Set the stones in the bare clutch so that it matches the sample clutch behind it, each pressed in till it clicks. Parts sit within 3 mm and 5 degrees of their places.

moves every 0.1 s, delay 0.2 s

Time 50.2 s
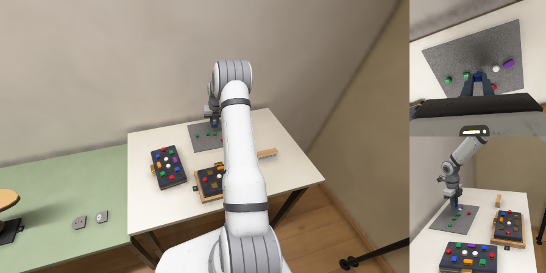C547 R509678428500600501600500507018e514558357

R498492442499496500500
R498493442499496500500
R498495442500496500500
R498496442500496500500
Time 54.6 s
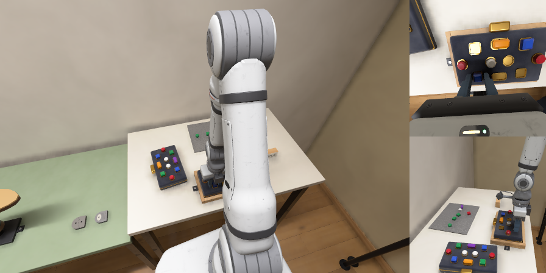C547 R507681349500600500597500526026e511531328

R500489502500499500503
R501487512500494500500
R502489526500488500500
R502493541500484500500
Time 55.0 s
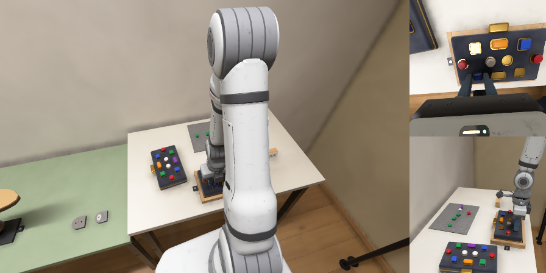C547 R507678349500600500596500527026e511528325

R503497552500481500500
R503500557500480500500
R503502558500480500500
R502503557501480499500
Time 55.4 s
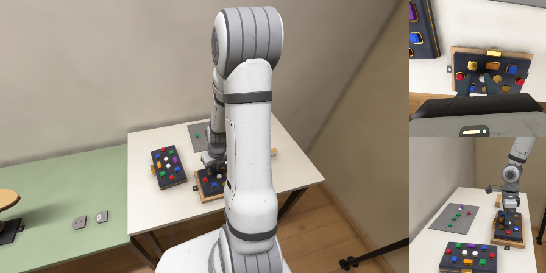C547 R508675367499600500587501549029e513532331

R502504557501480499500
R503505557500480500500
R503506557500480500500
R503507557501480500500
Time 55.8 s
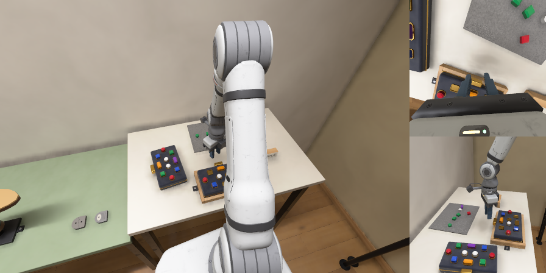C547 R509677390500600500569500572029e514541342

R502508556501480500500
R502509555501480500500
R503510552501480500500
R502510544501482500500
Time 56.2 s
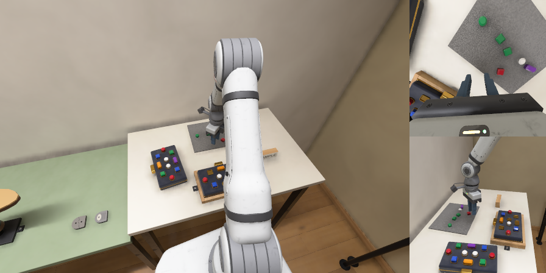C547 R510681416499600499543501590029e515553353

R502510534501485500500
R501509522501489500500
R501507513500493500500
R500504505
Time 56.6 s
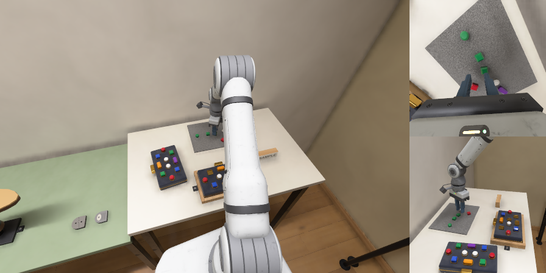C547 R511684430499600500523501597029e515565361

hold
hold
hold
hold
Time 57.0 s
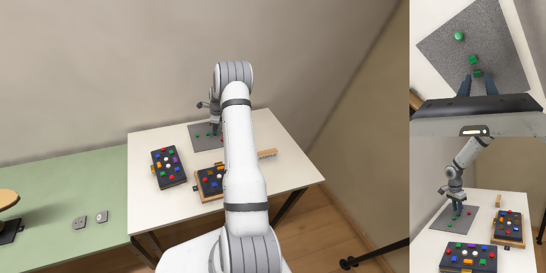C547 R511686432499600499519501598029e515566362

R501508500501501499500
R501514500
R501515499501501499500
R501510500
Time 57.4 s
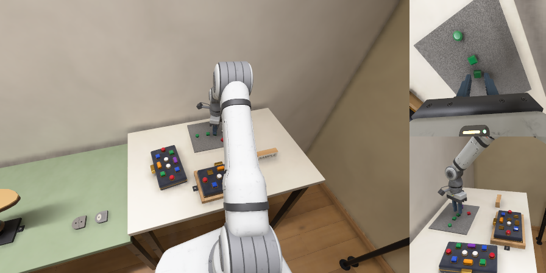C547 R511689432500600500520500598029e515568363

hold
R500501500
hold
R500500500500500500471
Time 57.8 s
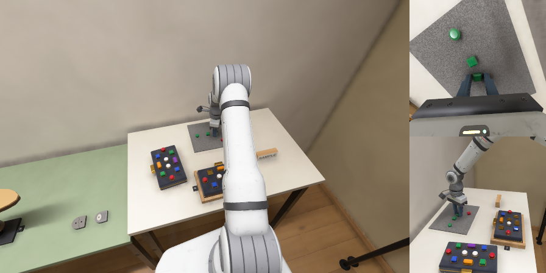C547 R511692432501600501521499598029e515569363

hold
hold
hold
hold
hold
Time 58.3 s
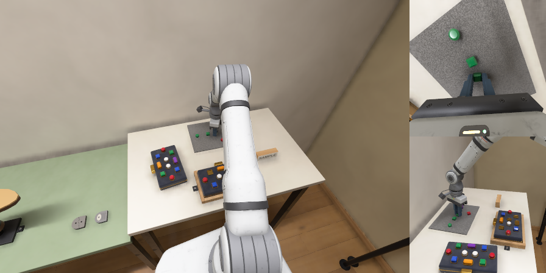C547 R511692432501600501521499598019e515569363

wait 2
R500490499
R500481498500502500500
R499476490500508500500
R497479479500515500500
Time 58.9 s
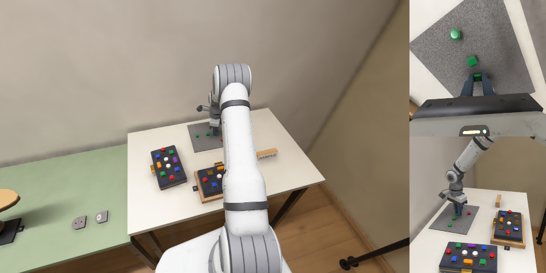C547 R511688432501600501521499598018e515567362

R495481465500519500500
R494482455500520501500
R494485449500521501500
R494488447499521500500
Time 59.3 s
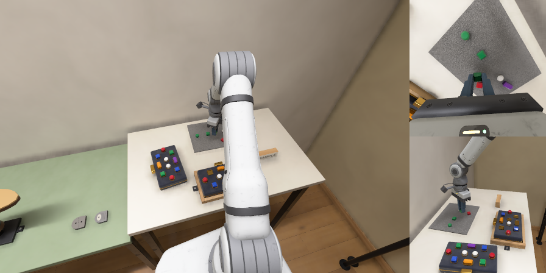C547 R510680420501600501544499590018e514554354

R493491446499520500500
R493492446499520501500
R494494446500520501500
R494496447500520500500
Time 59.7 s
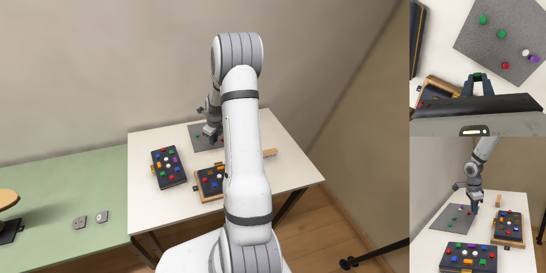C547 R507676398501600501568499573018e513541342

R494498448499520500500
R494500450499520501500
R495504455500520501500
R496506463500520500500
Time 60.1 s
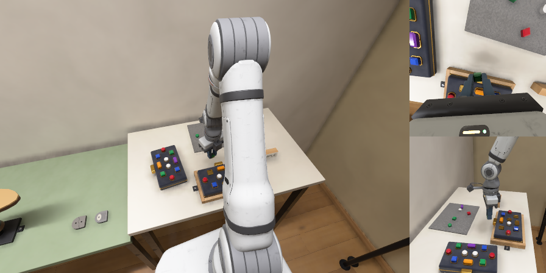C547 R505675377501600501586499551018e511533332

R497508475499516500500
R498509485499511500500
R499508493500507500500
R499505497500504500500
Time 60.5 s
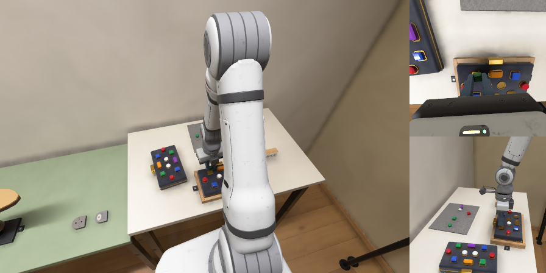C547 R503678365501600500596499530018e509532330

hold
hold
hold
R500500500
hold
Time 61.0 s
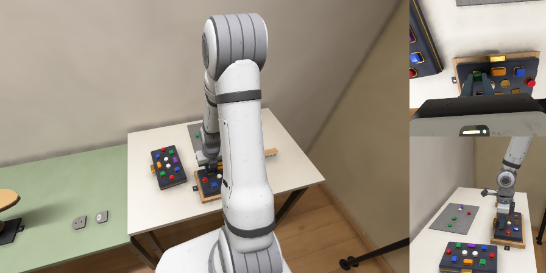C547 R503679364501600500596499526018e509533331

hold
R500501500500500501500
R500503500
R500504500
R500505500
R499506500
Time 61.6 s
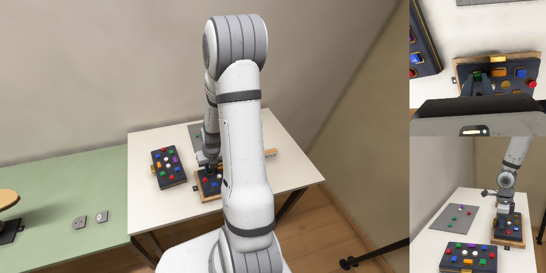C547 R503680364500600500596500526018e509534332

R500507500
R500508500
R500509500
hold
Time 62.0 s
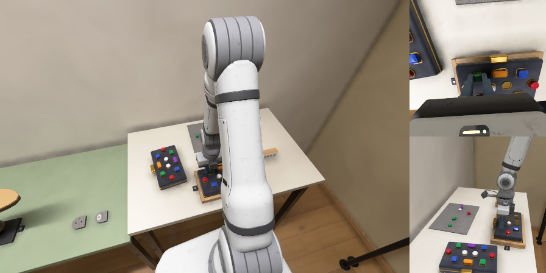C547 R503681365500600500596500526018e509534334

hold
R500505500
R500502500
R500500500
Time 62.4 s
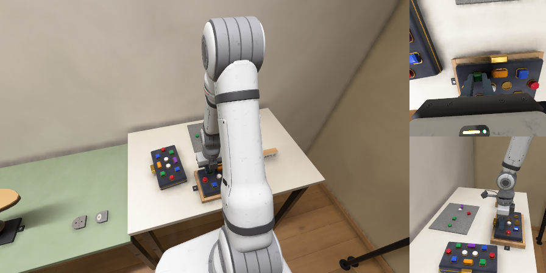C547 R503681364500600500596500526018e509534333

R500499500
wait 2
R500498500500500501510
R500498500500500501508
hold
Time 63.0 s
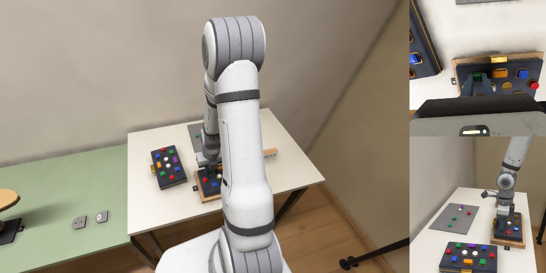C547 R503681364500600500596500526018e509534333

hold
R500500500
hold
R500497500
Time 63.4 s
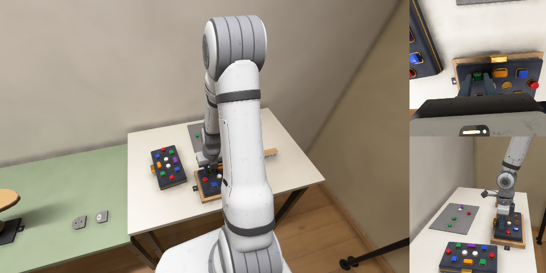C547 R503681364499600500596501526026e509534333

R500491500
R500487506500500500503
R500487517500501500500
R500492532500502500500
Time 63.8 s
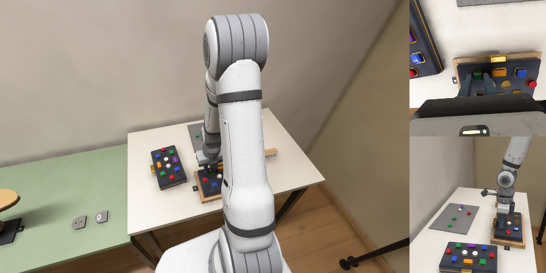C547 R503677366499600501597501526029e509532331

R499497545500503499500
R499500552500503499500
R498502554500503500500
R499504554500503500500
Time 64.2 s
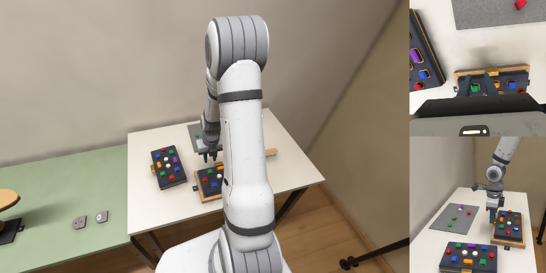C547 R502676384500600500597500522029e510536335

R499506554500503500500
R499507554500503500500
R499508554501503500500
R499509552501503500500
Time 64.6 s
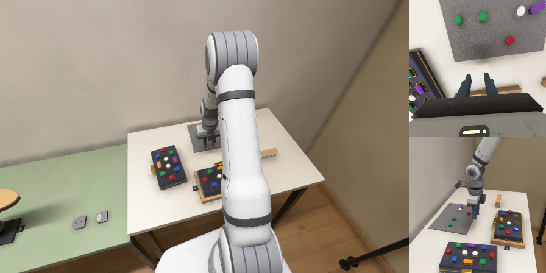C547 R502678404500600499598500519029e510546346

R498510550501503500500
R499510545500503500500
R499510538500503500500
R500509527
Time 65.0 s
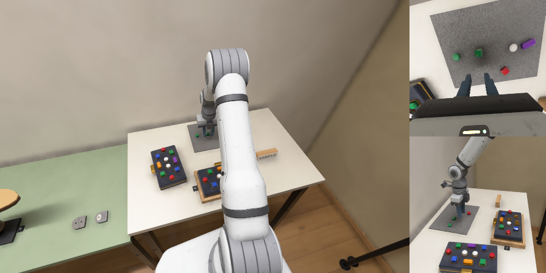C547 R501682424500600499599500514029e510559357

R500508516501501500500
R500505508
hold
hold
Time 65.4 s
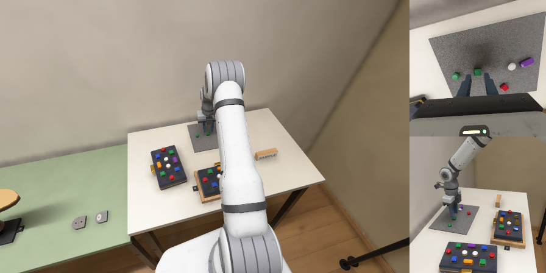C547 R501686432500600500599500513029e510566361

R500500499
hold
R500500500
hold
hold
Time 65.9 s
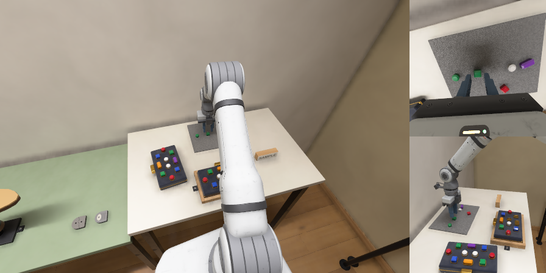C547 R501686432500600500599500513029e510567361

hold
R500508500
R500515499500501500500
R500516499
R500510500
R500504500
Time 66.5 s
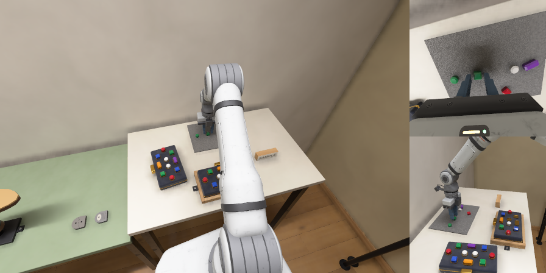C547 R501690432500600500599500512029e509569362

hold
hold
R500500500500500500471
hold
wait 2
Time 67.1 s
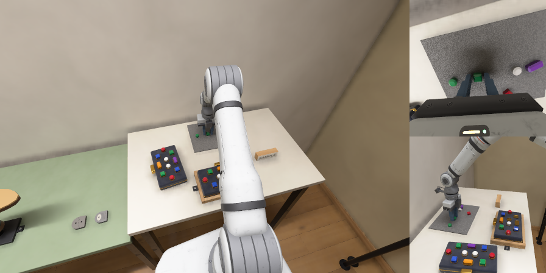C547 R501692432500600500599500512028e509570363

hold
hold
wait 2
R500490500
R501481498
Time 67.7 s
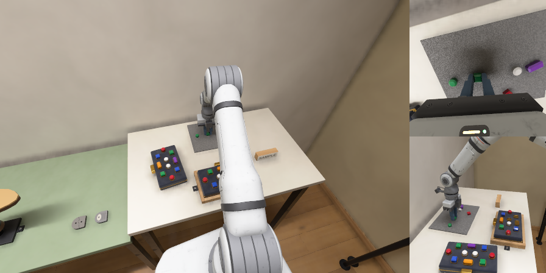C547 R501692432500600500599500512018e509570363

R504476490500499500500
R508477480
R513479467500498500500
R517481456500497500500
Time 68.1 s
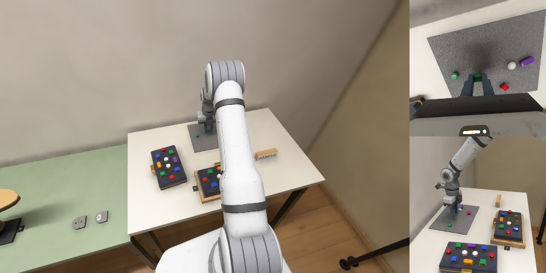C547 R503684429500600500599500513018e510562359

R520485449500497500500
R521488448499498500500
R521491448499498500500
R521492448499497500500
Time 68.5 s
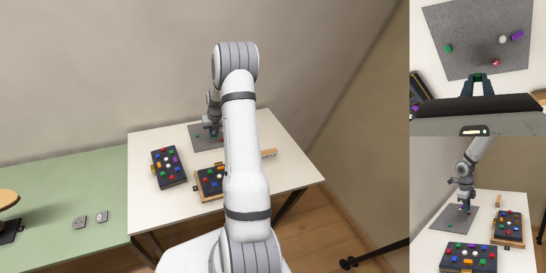C547 R510677410500600501599500516018e515547348

R521493447500497500500
R521495447500497500500
R521496447
R521498448499498500500
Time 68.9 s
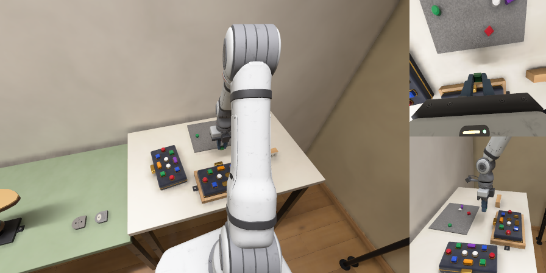C547 R520674385499600501598500521018e519536337

R521500449499497500500
R520502451499497499500
R517505457500498499500
R514508464500498500500
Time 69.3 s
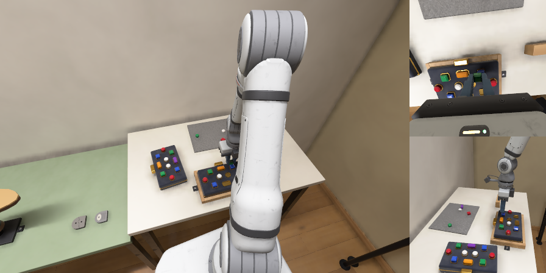C547 R528674365500600500597500524018e524530328

R510509475
R506509485
R502507493
R501505497
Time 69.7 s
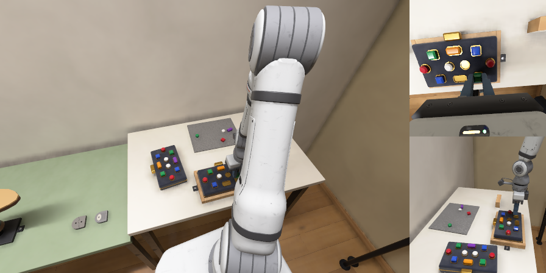C547 R532677356499600500597501525018e528530327

hold
R500501500
hold
hold
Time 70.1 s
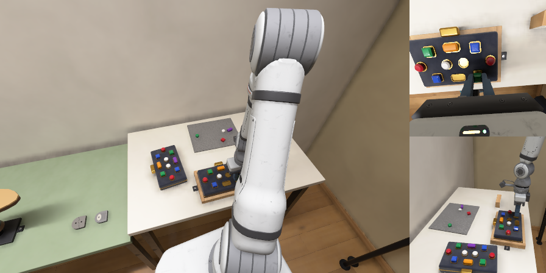C547 R532679355499600500597501525018e528530328

hold
R500502501500499499500
R500504502
R500505501
R501505500
R501506500
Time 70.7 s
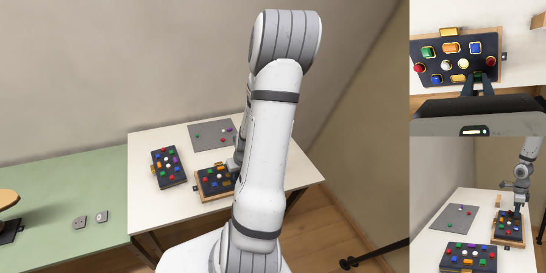C547 R532680356500600500597500526018e528531330

R500507500
R500507500
R500508500
hold
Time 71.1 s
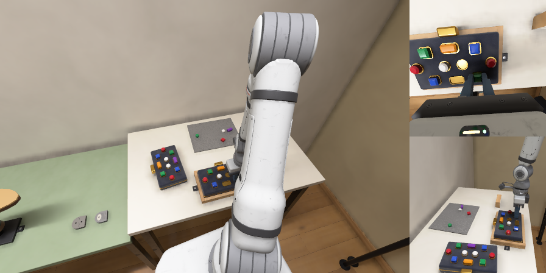C547 R532681356500600500597500526018e528532331

hold
R500504500
R500501500
R500499500
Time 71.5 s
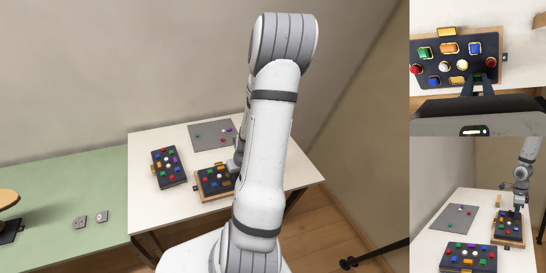C547 R532681356500600500597500526018e528532331

R500498500500499500500
hold
hold
hold
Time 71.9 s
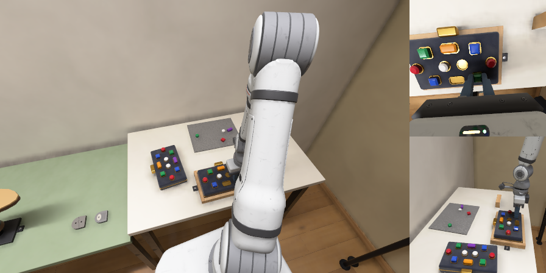C547 R532681355500600500596500527018e528532330

hold
R500499500
R500498500
R500498500
